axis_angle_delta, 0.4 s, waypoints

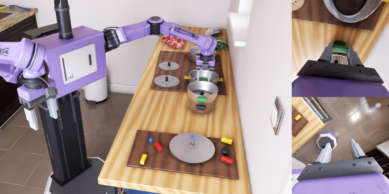R 483 -400 358, -1 0 -100, 8 -100 0, 60. L 491 541 125, -1 3 -100, 86 50 0, 47. Base. Camera 1181 -736 871, -56 64 -52, 75 66 0

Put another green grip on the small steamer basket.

right position: 0.0 0.0 0.0; rotation: -0.89 -0.45 -0.04 0.4
left position: 0.1 -0.3 -1.8; gripper: 3.7
base: 0.0 0.0 0.1
